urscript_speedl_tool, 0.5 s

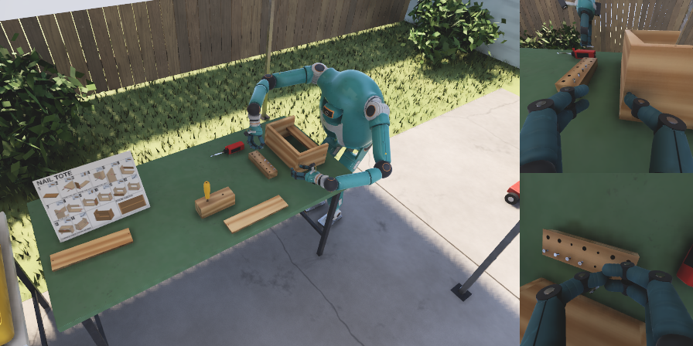R 46 1269 1561, 11 96 -27, -75 25 61, 0, tips 0 -8 129, 12 3 130, -12 4 130. L 272 1285 1420, -63 25 73, 76 4 65, 50, tips 0 34 145, 12 -33 146, -12 -33 146. Base. Camera 1359, 3 68 73, 100 -5 0

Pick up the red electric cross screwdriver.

speedl(in_tool([-0.005, 0.001, -0.012, 0.28, 0.25, -0.61]), a=5) # right
rq_move(254) # right
set_thumb([0.000, 0.000, 0.000]) # right
set_index([0.000, 0.000, 0.000]) # right
set_middle([0.000, 0.000, 0.000]) # right
speedl(in_tool([0.000, 0.000, 0.000, 0.00, 0.00, 0.00]), a=5) # left
rq_move(153) # left
set_thumb([0.000, 0.000, 0.000]) # left
set_index([0.000, 0.000, 0.000]) # left
set_middle([0.000, 0.000, 0.000]) # left
set_base([0.000, 0.000, 0.000])
